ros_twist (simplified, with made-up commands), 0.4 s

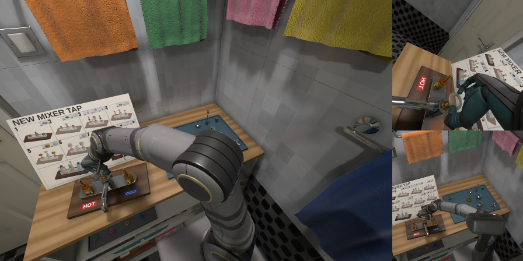R 431 297 130, 0 0 -100, 64 77 0, 17, tips 14 18 91, 14 59 92, 5 38 54. Base. Camera 13 123 624, 65 -32 -69, -45 -90 0

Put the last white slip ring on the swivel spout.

twist: {linear: {x: 0.003, y: 0.001, z: -0.004}, angular: {x: 0.00, y: 0.00, z: 0.00}}
gripper: {position: 0.002}
thumb: {thumb_x: 0.000, thumb_y: 0.000, thumb_z: 0.000}
index: {index_x: 0.000, index_y: 0.000, index_z: 0.000}
middle: {middle_x: 0.000, middle_y: 0.000, middle_z: 0.000}
cmd_vel: {linear: {x: 0.000, y: 0.000}, angular: {z: 0.000}}
